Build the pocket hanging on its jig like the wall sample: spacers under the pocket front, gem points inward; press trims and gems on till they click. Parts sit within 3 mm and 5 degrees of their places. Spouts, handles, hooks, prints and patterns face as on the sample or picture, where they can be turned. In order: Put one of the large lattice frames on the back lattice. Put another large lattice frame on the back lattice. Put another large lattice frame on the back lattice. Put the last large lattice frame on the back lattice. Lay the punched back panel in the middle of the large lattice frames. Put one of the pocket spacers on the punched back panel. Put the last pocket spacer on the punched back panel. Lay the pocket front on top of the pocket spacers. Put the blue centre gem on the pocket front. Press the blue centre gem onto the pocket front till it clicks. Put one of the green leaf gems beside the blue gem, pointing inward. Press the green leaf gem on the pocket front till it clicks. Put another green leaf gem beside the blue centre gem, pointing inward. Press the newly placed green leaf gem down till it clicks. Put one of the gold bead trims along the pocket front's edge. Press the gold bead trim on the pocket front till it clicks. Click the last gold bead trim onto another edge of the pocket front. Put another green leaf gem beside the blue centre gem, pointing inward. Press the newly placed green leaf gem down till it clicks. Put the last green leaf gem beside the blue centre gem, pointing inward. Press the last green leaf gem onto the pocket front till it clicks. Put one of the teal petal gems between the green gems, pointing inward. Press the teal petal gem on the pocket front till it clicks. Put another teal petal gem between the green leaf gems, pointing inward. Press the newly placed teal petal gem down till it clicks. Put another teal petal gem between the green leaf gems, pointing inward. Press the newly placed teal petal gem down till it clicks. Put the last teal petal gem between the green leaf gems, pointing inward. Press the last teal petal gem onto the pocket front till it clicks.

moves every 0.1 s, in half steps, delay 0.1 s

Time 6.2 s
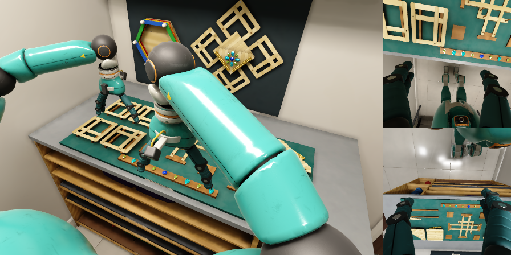C537 R496594334499600500406499535126t500425646i512574647m488574647e532560273 L439616420500600499594500466126t500575645i512426647m488426647e371571393

hold
R499494498e488486489 L500492500e500506506
R499478498e471460473 L499476498e500512515
R497460497502500499500e456438463 L499458498502500499500e503506516
R498450499e449428461 L499448498e506496513
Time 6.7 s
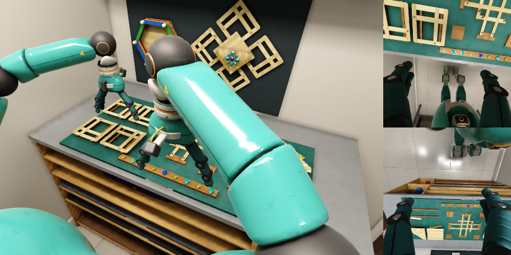C537 R496590333499600500406499535126t500425646i512574647m488574647e529556270 L438612419500600499594500466126t500575645i512426647m488426647e371573395

R499448498e456432472 L499448498e511488507
R500454500e475444487 L500456500e510486505
R501470504e493454496 L501472504e508492506
R502488506498500501500e501468502 L503494503498500501500e506504507
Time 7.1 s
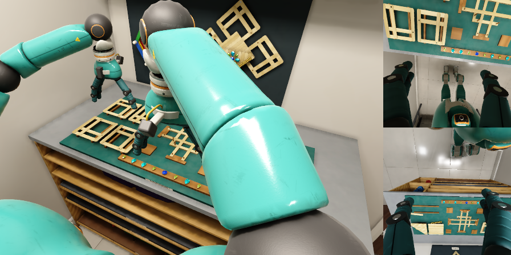C537 R495580333500600501406499535126t500425646i512574647m488574647e520542265 L438601419500600500594500465126t500575645i512426647m488426647e373570396

R501502504 L501506504e504510505
R502504501
hold
hold
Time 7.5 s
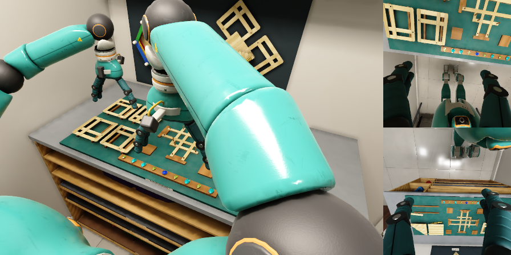C537 R496580334499600500406499535126t500425646i512574647m488574647e521538265 L439602420500600499594500466126t500575645i512426647m488426647e374572397

L499498498
B504501494
B512503482
B522505467
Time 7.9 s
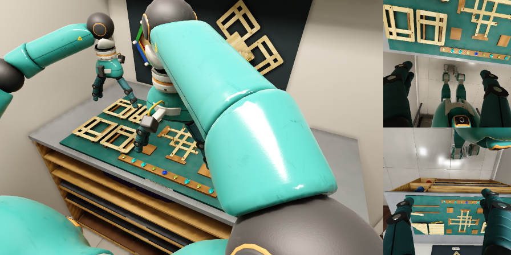C537 R496579333499600501407499536126t500425646i512574647m488574647e521538265 L440601420500600499593500464126t500575645i512426647m488426647e374571398

B531506453
B539507442
B544508435
R501500502 B547508430
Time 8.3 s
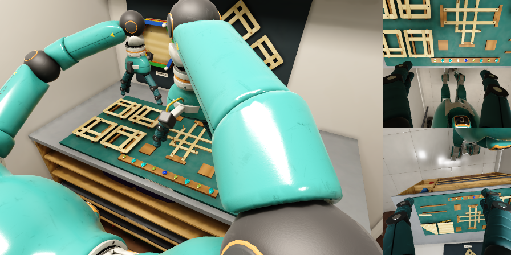C537 R506579336499600501413499549126t500425646i512574647m488574647e520538264 L463601430500600499587500451126t500575645i512426647m488426647e392571415

B548508429
B547508431
B543507436
B536506445
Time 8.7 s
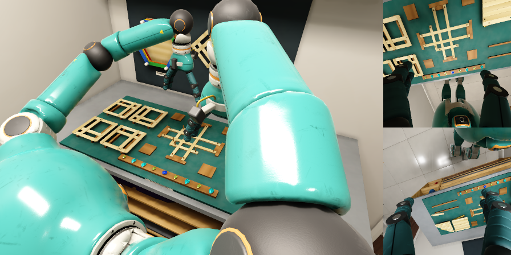C537 R520579337499600501425499567126t500425646i512574647m488574647e518538263 L498601437499600499575500433126t500575645i512426647m488426647e426571438

B529506456
B520504470
B510502485
hold
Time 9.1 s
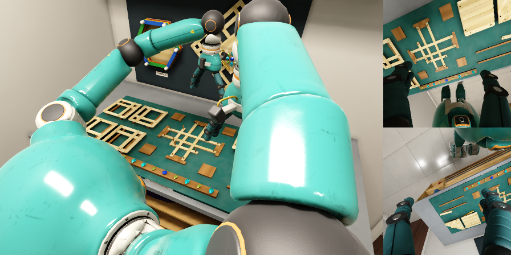C537 R528579335499600500434499575126t500425646i512574647m488574647e517538263 L519602438499600499566500425126t500575645i512426647m488426647e450571449

hold
hold
hold
hold
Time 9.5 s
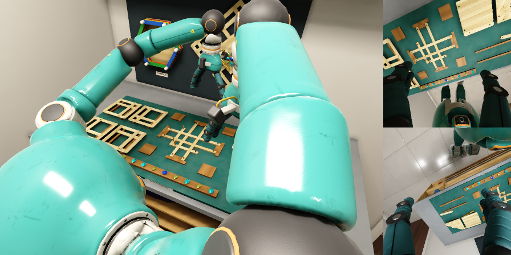C537 R528579335500600501434499575126t500425646i512574647m488574647e517538262 L518601437499600500566500425126t500575645i512426647m488426647e451571449

hold
hold
hold
R499502501501500501500
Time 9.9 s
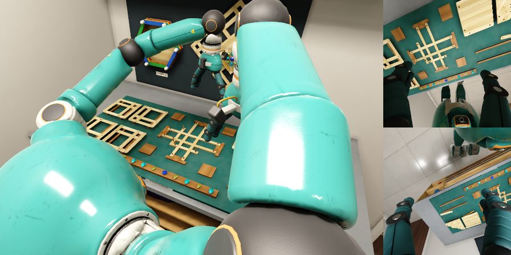C537 R528579335500600501434499575126t500425646i512574647m488574647e517538263 L518601438499600499566500425126t500575645i512426647m488426647e451571449

R497502506506498506500
R493504510510494510500e507506493
R489504514514492514500e507508490
R485504518520490520500e513512487
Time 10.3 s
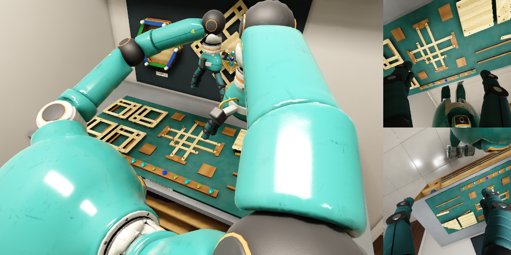C537 R527580336496600504433494574126t500425646i512574647m488574647e518539262 L518601438499600499566500425126t500575645i512426647m488426647e451571449

R482504524526488525500e518518482
R479500530531486528500e523522480
R478494534537486531500e527526479
R476484538543486534500e530532476
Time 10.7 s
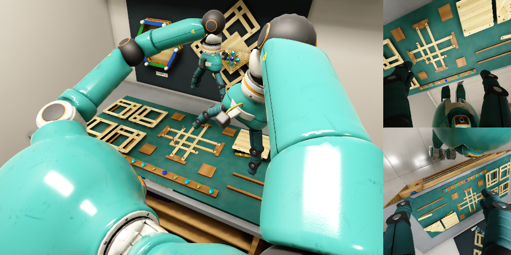C537 R522580343474594524430465562126t500425646i512574647m488574647e521542258 L518601438499600499566500425126t500575645i512426647m488426647e451571449

R478474543547488538500e532536476
R482464547552492541500e535540476
R490452547558496544500e537546474
R502442547561500544500e541552476
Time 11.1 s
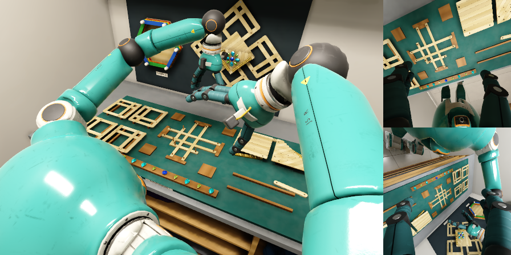C537 R517573353448568552442427536126t500425646i512574647m488574647e528550253 L518601438499600499566500425126t500575645i512426647m488426647e451571449

R517436545561508546500e544556479
R537432542560516548500e544560481
R558436541557522551500e547566487
R578448541550530552500e547572493
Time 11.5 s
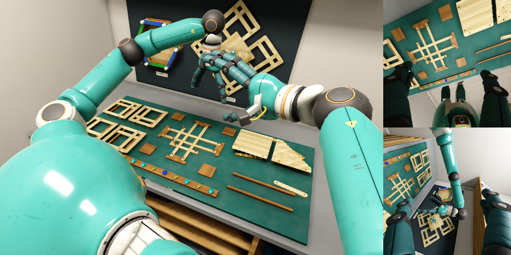C537 R522558363438517577474404500126t500425646i512574647m488574647e537561248 L518601438499600499566500425126t500575645i512426647m488426647e451571449

R595466541540536554500e547574498
R606492543527540555500
R612526549513542555500e547576513
R608564556497540554500e548580522
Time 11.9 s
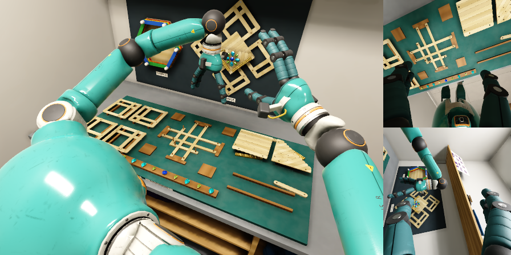C537 R544552373464475590510403477126t500425646i512574647m488574647e547577248 L518601438499600500566500425126t500575645i512426647m488426647e451571449

R592598560483536551500e543576525
R565624565470528544500e540574534
R536644566459520533500e537568539
R506646562451510521500e533556547
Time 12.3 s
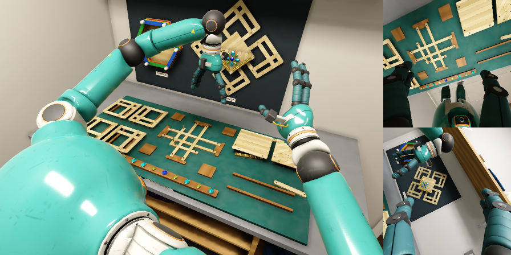C537 R561576386494483598539409486126t500425646i512574647m488574647e557594254 L518601438499600500566500425126t500575645i512426647m488426647e451571449

R483642554445502507500e528542551
R466632545443490495500e527532555
R465610536446484480500
R469588526448478468500
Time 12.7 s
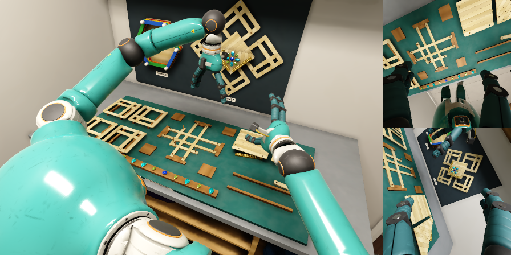C537 R556607398492522597540411524126t500425646i512574647m488574647e563604265 L518602438499600500566500425126t500575645i512426647m488426647e451571449

R479564516450474459500
R484552507455468455500e516480561
R489538500457464455500e513470558
R491526492459462456500e509462557
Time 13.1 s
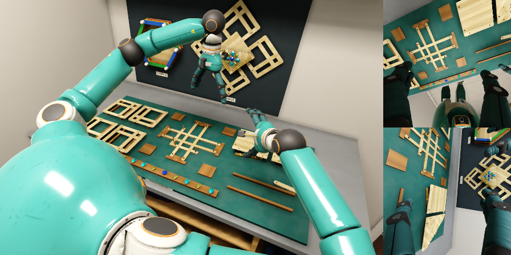C537 R551621400485558580504419559126t500425646i512574647m488574647e568603279 L518601438499600500566500425126t500575645i512426647m488426647e451571449

R490518484460458458500e506464557
R490506479463456461500e503462551
R491504475463456463500e500462551
R494496472465458468500e497458545
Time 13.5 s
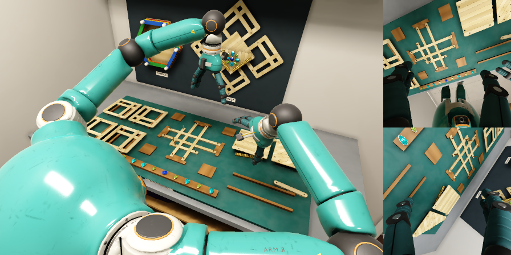C537 R549625396485582555460444573126t500425646i512574647m488574647e569596290 L518602438499600499566500425126t500575645i512426647m488426647e451571449

R494490469466458472500e495456542
R496486467467460476500e494464537
R497480469470462479500e493464535
R497480469473466482500e490464530 Le500498500
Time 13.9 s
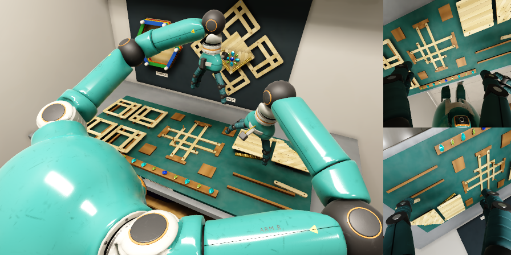C537 R548623389489594531432470567126t500425646i512574647m488574647e568587299 L518601438499600500566500425126t500575645i512426647m488426647e451571449

R497478472476470485500e489462526
R497480475479474487500e490470521
R500480477482478490500e492476517
R501482482483482492500e493482516
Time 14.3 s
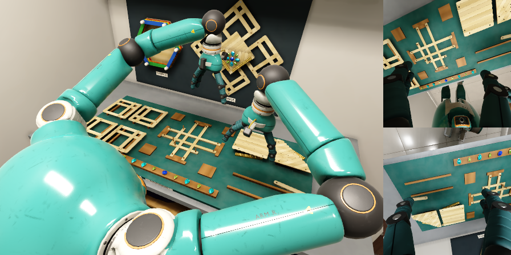C537 R548618382496599510414492551126t500425646i512574647m488574647e566579304 L518602438499600499566500425126t500575645i512426647m488426647e451571449

R500482486486484494500e493482513
R499488490490488496500e494486509
R499492493
R501498496499498499500
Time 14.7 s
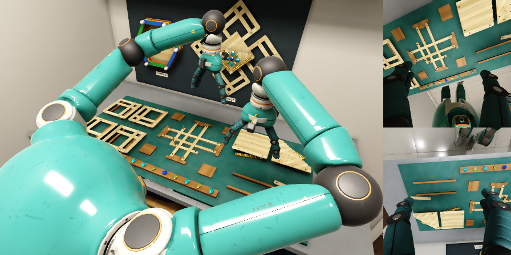C537 R548615379500600501409500542126t500425646i512574647m488574647e565575307 L518601438499600499566500425126t500575645i512426647m488426647e451571449

R501500499
hold
hold
L490502504500498500500
L479504510500494500500e476498513
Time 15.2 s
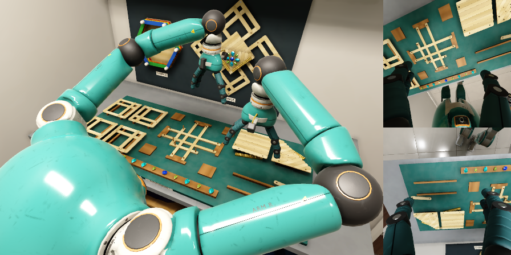C537 R548615378500600500409500541126t500425646i512574647m488574647e565575307 L518601438499600499566500425126t500575645i512426647m488426647e451571449

L460506520500488500500e456496521
L442506527500482500500
L421508534500472500500
L407510540500464500500
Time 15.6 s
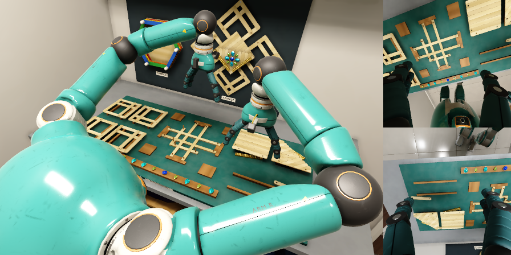C537 R548615378500600500409500542126t500425646i512574647m488574647e565575307 L510602442499600500572500431126t500575645i512426647m488426647e442571454

L398510546500458500500
L397512547499452501500
L397510544497448500500
L397512544500444500500
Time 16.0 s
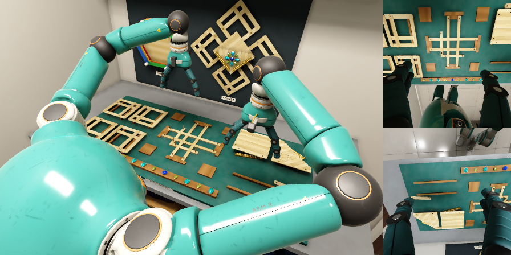C537 R548615378500600500409500542126t500425646i512574647m488574647e565575307 L489605451500600500590500457126t500575645i512426647m488426647e420573460

L396510546500442500500e392502495
L397512547499442501500e395502486
L397510547499440501500
L397512547500438500500
